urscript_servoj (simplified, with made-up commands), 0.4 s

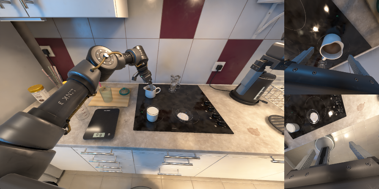R joints 161 31 -131 110 -78 55 153, 409 -288 350, 0 0 -100, 0 -100 0, 110. L joints 107 -1 -132 41 -46 44 97, 749 85 106, 20 -28 -94, 81 59 0, 110. Torso joints 712. Base. Head 11 39. Camera 134 16 514, 76 15 -63, 19 -98 0
right: servoj([2.8184, 0.5361, -2.2783, 1.9153, -1.3536, 0.9651, 2.6674])
right: rq_move(0)
left: servoj([1.8588, -0.0206, -2.3125, 0.7080, -0.8031, 0.7634, 1.6939])
left: rq_move(0)
set_torso([0.712])
set_base([0.000, 0.000, 0.0000])
set_head([0.1914, 0.6821])

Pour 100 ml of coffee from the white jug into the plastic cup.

right: servoj([2.8172, 0.5357, -2.2798, 1.9133, -1.3538, 0.9649, 2.6650])
left: servoj([1.7868, -0.0675, -2.3468, 0.6117, -0.7692, 0.7812, 1.6941])
set_base([0.000, 0.000, -0.0001])
